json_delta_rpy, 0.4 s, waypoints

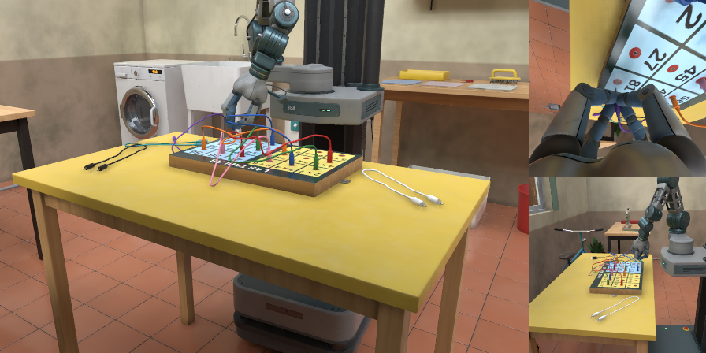R 297 -145 81, 12 -43 -90, 86 -41 31, 11, tips 0 -13 153, 8 0 151, 0 18 156, -19 0 156. Base. Camera 1447 556 349, -84 -44 -31, -46 89 -1

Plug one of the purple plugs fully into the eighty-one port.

{"arm": {"position": {"x": -0.2, "y": 0.2, "z": -2.9}, "rotation": {"roll": 0.3, "pitch": 0.0, "yaw": 0.2}, "grip": 0.00, "thumb": {"thumb_x": 0.0, "thumb_y": 0.5, "thumb_z": 0.5}, "index": {"index_x": 1.0, "index_y": 0.0, "index_z": 1.0}, "middle": {"middle_x": -1.0, "middle_y": -8.0, "middle_z": -3.9}, "ring": {"ring_x": 10.0, "ring_y": 0.0, "ring_z": -5.0}}, "base": {"forward": -0.1, "left": 0.0, "turn_left": 0.0}}
